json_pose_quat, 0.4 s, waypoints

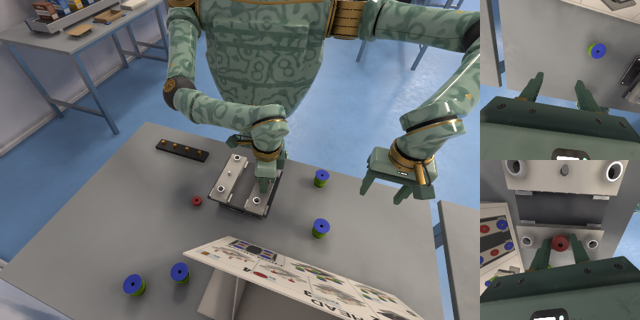R 462 86 107, 0 0 -100, -99 -15 0, 38. L 479 360 167, 1 1 -100, -13 -99 -1, 62. Base. Camera 855 129 655, -63 -17 -76, -24 97 -3
{"right": {"position": [0.462, 0.086, 0.107], "rotation": [0.002, -0.757, 0.653, 0.001], "gripper": 0.038}, "left": {"position": [0.479, 0.360, 0.167], "rotation": [0.003, -0.998, 0.066, -0.002], "gripper": 0.062}, "base": [0.000, 0.000, 0.000]}

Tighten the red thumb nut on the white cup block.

{"right": {"position": [0.463, 0.087, 0.107], "rotation": [0.005, -0.613, 0.790, -0.002], "gripper": 0.000}, "left": {"position": [0.479, 0.360, 0.168]}, "base": [0.000, 0.000, 0.001]}
